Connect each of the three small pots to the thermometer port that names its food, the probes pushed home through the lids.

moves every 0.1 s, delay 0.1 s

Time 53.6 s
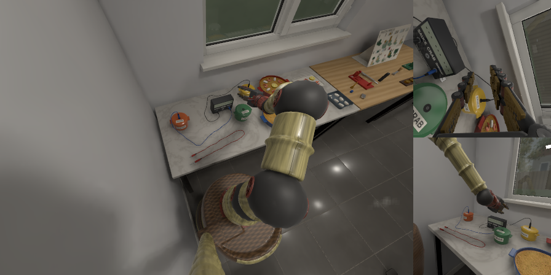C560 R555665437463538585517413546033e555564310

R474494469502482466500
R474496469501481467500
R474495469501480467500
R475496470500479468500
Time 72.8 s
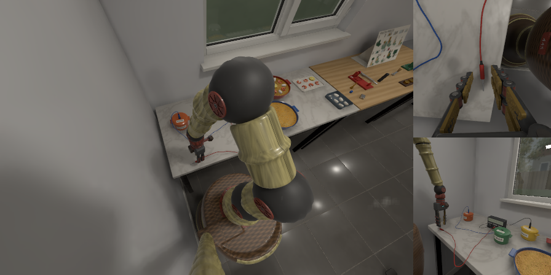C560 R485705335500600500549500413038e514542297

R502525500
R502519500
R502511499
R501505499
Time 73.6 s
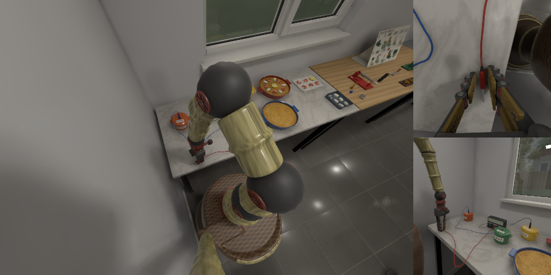C560 R485716336500600500551500414024e508550305

R501501499500500500490
R501501499500500500490
hold
R501501498500500500490
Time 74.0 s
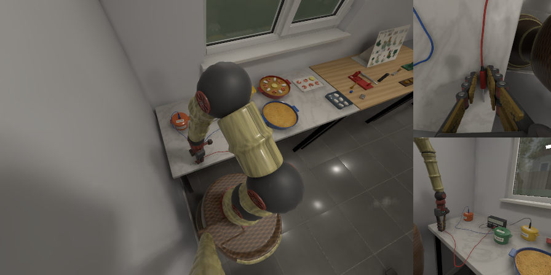C560 R485716336500600500551500414019e508550305

R502500498500500500485
hold
hold
hold
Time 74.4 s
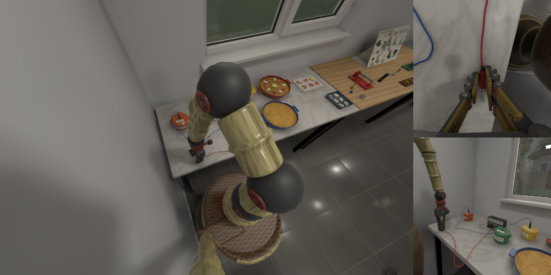C560 R485716336500600500551500414012e508550305

hold
hold
hold
R502499499
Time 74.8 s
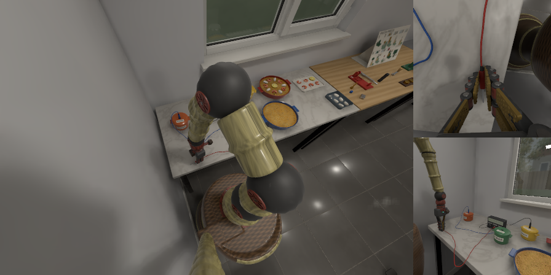C560 R485716336500600500551500414010e508550305

R502495499
R502489499
R501479500
R501472500
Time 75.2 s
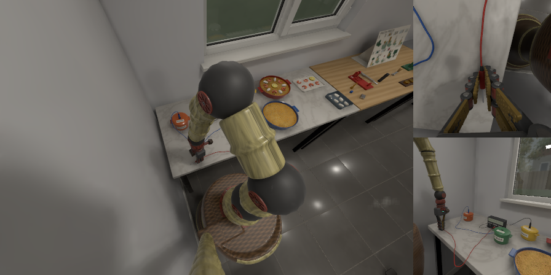C560 R486714335500600500551500414010e509548304

R501468499
R501469499
R500476500
R501484500
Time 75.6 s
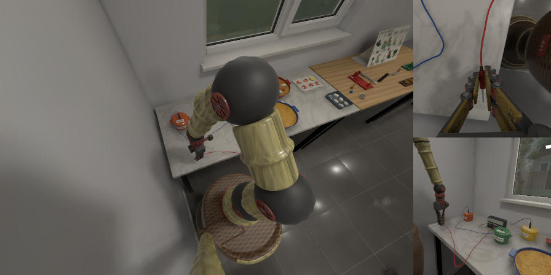C560 R485702335500600500551500414010e515542295

hold
hold
hold
R504493503501500500500
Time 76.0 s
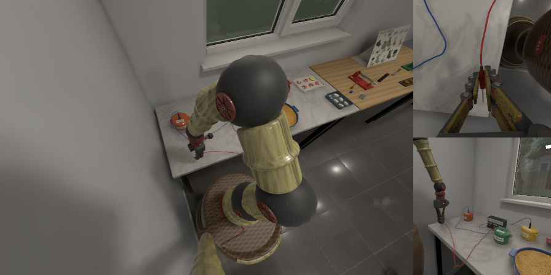C560 R485699335500600500551500414010e517540293

R507487508502499499500
R513478518505498497500
R519473527508497494500
R526470538511496491500
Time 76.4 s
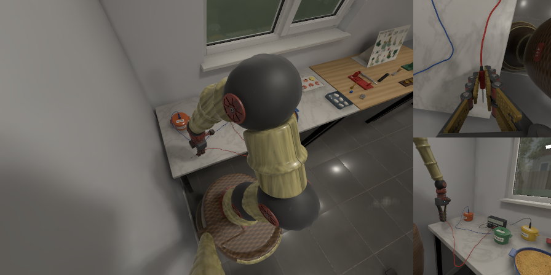C560 R489693341502600505553503415010e520538290

R529470546514496488500
R531473552517495486500
R532477554519494485500
R533480555520494484500
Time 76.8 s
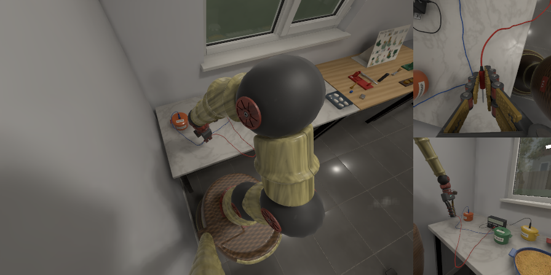C560 R499684357515597521558508419010e524536286

R535482555521494482500
R537485554521494481500
R539487553522494480500
R542488550523494478500
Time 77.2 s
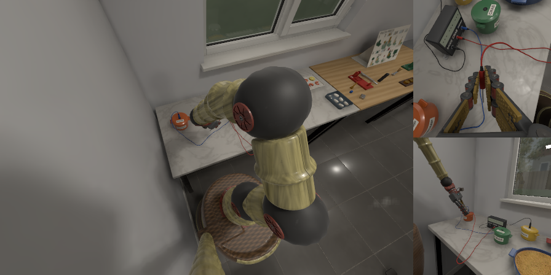C560 R515676382536579550569514429010e524541288

R546489547523494477500
R548491543523494476500
R551493540522495476500
R552496537521496477500
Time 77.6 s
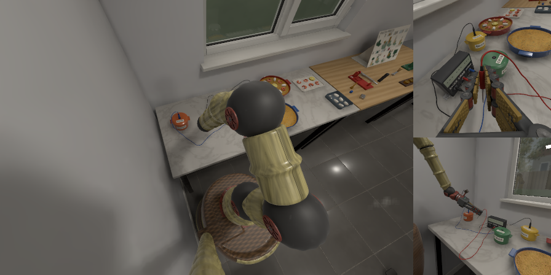C560 R534673402551545573578510439010e523553296

R552499536520497479500
R550504534517498482500
R545507531513498485500
R536509526509499490500
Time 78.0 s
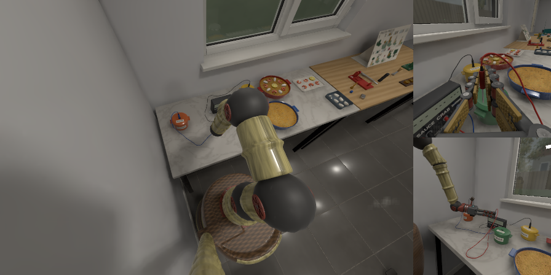C560 R554673417557510582582503443010e525571312

R527509520506500494500
R517507512
R509505506
hold
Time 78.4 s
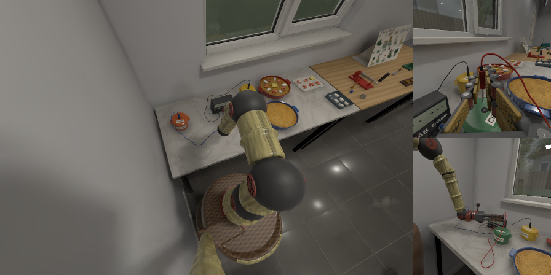C560 R564677425557500582582500443010e530582322

hold
hold
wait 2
R499498499
R499498498
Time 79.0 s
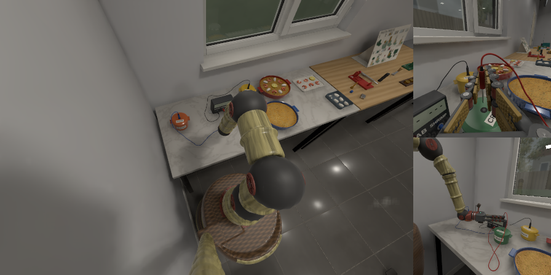C560 R564677425557500582582500443010e531583323

hold
hold
hold
R500504498
R500509497
